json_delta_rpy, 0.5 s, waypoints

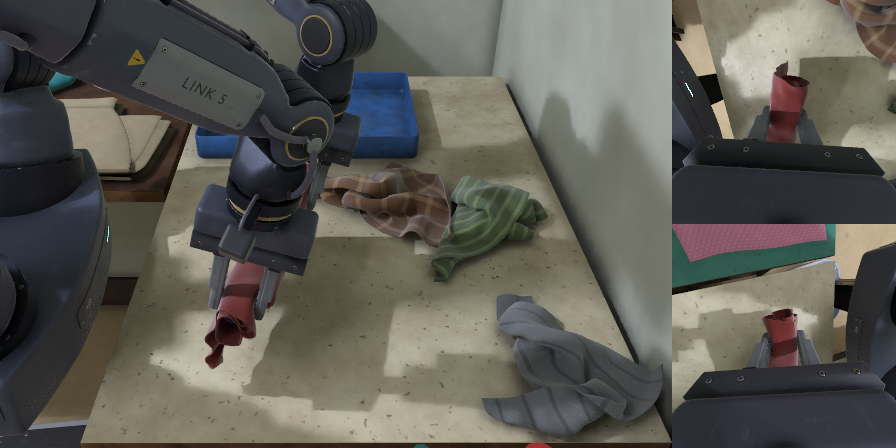R 358 -170 124, -25 5 -97, -95 20 25, 36. L 428 24 124, -24 6 -97, 94 -22 -25, 37. Base. Camera 398 -712 611, 9 80 -59, 99 -11 0

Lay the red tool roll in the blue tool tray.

{"right": {"position": {"x": 0.2, "y": 0.1, "z": 0.2}, "rotation": {"roll": 0.0, "pitch": -0.1, "yaw": 0.0}, "grip": 0.28}, "left": {"position": {"x": -0.4, "y": -0.4, "z": 0.4}, "rotation": {"roll": -0.1, "pitch": 0.1, "yaw": -0.2}, "grip": 0.30}}
